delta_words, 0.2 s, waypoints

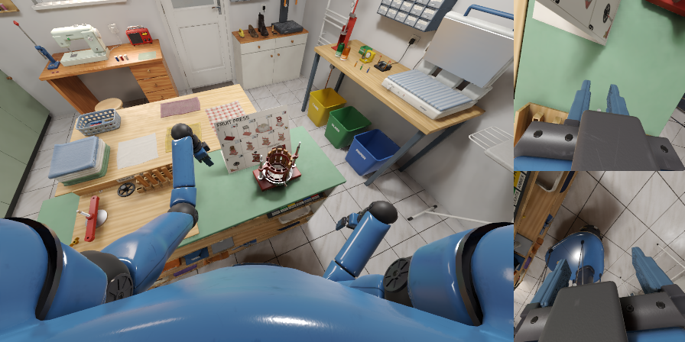R 402 754 195, 0 100 0, 94 0 -35, 94. L -239 683 517, 23 97 12, 51 -1 -86, 28. Base. Camera 1704, 0 83 56, 100 0 0

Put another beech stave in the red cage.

R right 0 tipaway 0 L right 0 B472520500
